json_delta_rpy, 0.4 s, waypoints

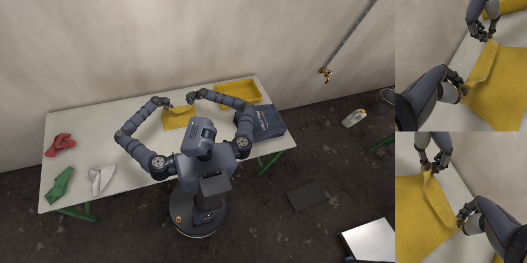R 622 -88 904, 0 0 -100, 86 51 0, 1, tips 14 43 122, 21 58 125, 4 59 124, -12 55 122, -28 56 110. L 621 97 904, -1 1 -100, -82 57 1, 2, tips 18 -42 122, 20 -60 125, 4 -59 124, -13 -56 122, -28 -58 109. Base. Camera -318 183 2170, 47 -18 -87, -27 -96 5

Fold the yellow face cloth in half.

{"right": {"position": {"x": 5.9, "y": -0.9, "z": -5.6}, "rotation": {"roll": 0.1, "pitch": -0.2, "yaw": -0.1}, "grip": 0.00, "thumb": {"thumb_x": 2.2, "thumb_y": 9.5, "thumb_z": -3.8}, "index": {"index_x": 0.1, "index_y": -7.1, "index_z": -2.3}, "middle": {"middle_x": -0.7, "middle_y": -2.6, "middle_z": -1.2}, "ring": {"ring_x": 0.0, "ring_y": -0.1, "ring_z": 0.0}, "little": {"little_x": 0.1, "little_y": 0.0, "little_z": 0.0}}, "left": {"position": {"x": 5.9, "y": 0.2, "z": -5.6}, "rotation": {"roll": 0.0, "pitch": -0.2, "yaw": 0.0}, "grip": 0.00, "thumb": {"thumb_x": -1.7, "thumb_y": -8.7, "thumb_z": -3.6}, "index": {"index_x": 0.3, "index_y": 8.1, "index_z": -2.5}, "middle": {"middle_x": 0.1, "middle_y": 1.6, "middle_z": -0.7}, "ring": {"ring_x": 0.0, "ring_y": -0.7, "ring_z": 0.0}, "little": {"little_x": 0.0, "little_y": -0.4, "little_z": 0.0}}, "base": {"forward": 0.1, "left": 0.0, "turn_left": 0.0}}
